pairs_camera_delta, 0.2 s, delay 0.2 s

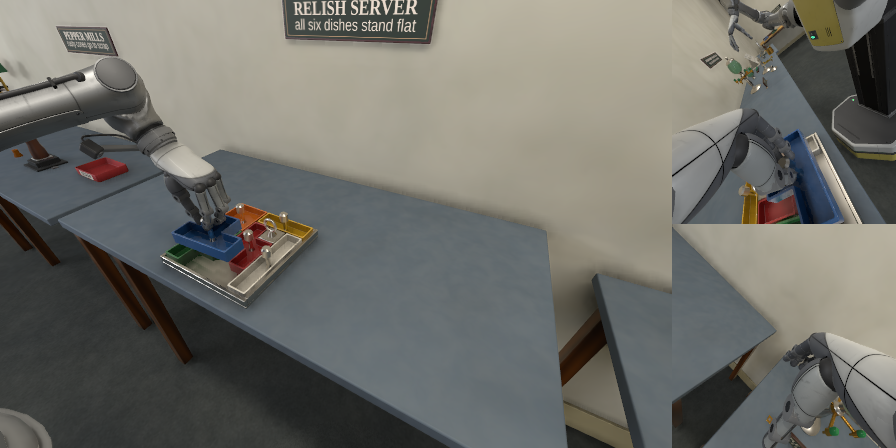R 486 70 198, 0 81 59, 26 -57 78, 104, tips 9 -10 133, 25 112 135, 7 113 135, -11 113 131. L -259 -8 556, 4 81 59, -93 -19 32, 13, tips 16 -35 134, 26 -62 136, 7 -66 135, -11 -58 131. Base. Head 15 36. Camera 472, 0 -81 -59

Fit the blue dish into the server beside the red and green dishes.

R: position x=+0 y=+0 z=+0 rotation rx=+0.0 ry=+0.0 rz=+0.0 | L: position x=-16 y=+39 z=+30 rotation rx=-0.5 ry=+2.5 rz=+2.6 grip=-12 thumb thumb_x=+1 thumb_y=-19 thumb_z=-6 index index_x=-2 index_y=+13 index_z=-5 middle middle_x=+0 middle_y=+7 middle_z=-3 | base forward=+0 left=+0 turn_left=+0.0
